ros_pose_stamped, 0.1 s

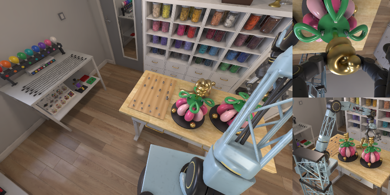R 573 -340 341, -31 -16 -94, -12 -97 21, 49, tips 0 -37 175, 30 95 176, 0 35 178, -30 100 175. Base. Camera 13 220 848, 59 14 -79, 22 -97 0
pose: {position: {x: 0.5725, y: -0.3404, z: 0.3411}, orientation: {x: 0.981, y: -0.078, z: -0.151, w: 0.094}}
gripper: {position: 0.0491}
thumb: {thumb_x: 0.0000, thumb_y: -0.0373, thumb_z: 0.1754}
index: {index_x: 0.0303, index_y: 0.0952, index_z: 0.1762}
middle: {middle_x: 0.0000, middle_y: 0.0351, middle_z: 0.1777}
ring: {ring_x: -0.0303, ring_y: 0.1000, ring_z: 0.1746}
base: {forward: 0.0000, left: 0.0000, turn_left: 0.000}

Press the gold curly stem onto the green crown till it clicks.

pose: {position: {x: 0.5726, y: -0.3405, z: 0.3390}, orientation: {x: 0.981, y: -0.078, z: -0.150, w: 0.094}}
gripper: {position: 0.0338}
thumb: {thumb_x: 0.0000, thumb_y: -0.0174, thumb_z: 0.1701}
index: {index_x: 0.0303, index_y: 0.0948, index_z: 0.1764}
middle: {middle_x: 0.0000, middle_y: 0.0043, middle_z: 0.1683}
ring: {ring_x: -0.0303, ring_y: 0.0999, ring_z: 0.1747}
